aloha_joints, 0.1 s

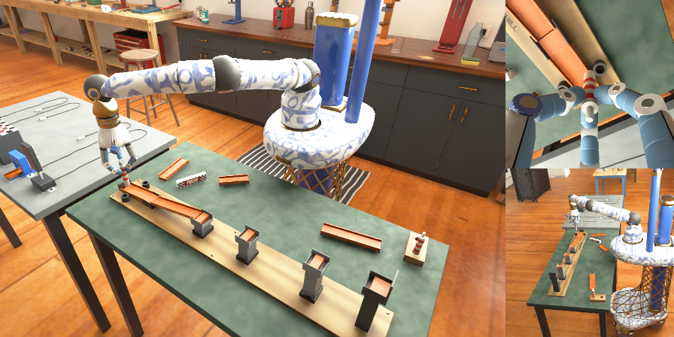R joints 7 74 -67 52 63 83 8, 597 -315 944, -1 0 -100, 48 -88 0, 11, tips 0 -14 146, 12 6 146, -11 6 146. Torso joints 583. Base. Camera 1011 476 1495, -67 -48 -57, -58 81 0
[0.123, 1.296, -1.165, 0.902, 1.096, 1.443, 0.134, 0.08, 0.000, -0.014, 0.146, 0.012, 0.006, 0.146, -0.011, 0.006, 0.146, 0.583, 0.000, 0.000, 0.000]

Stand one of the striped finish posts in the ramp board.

[0.190, 1.349, -1.148, 0.799, 1.122, 1.432, 0.177, 0.00, 0.000, -0.004, 0.141, 0.001, -0.001, 0.139, 0.002, -0.001, 0.139, 0.584, 0.000, 0.000, 0.000]
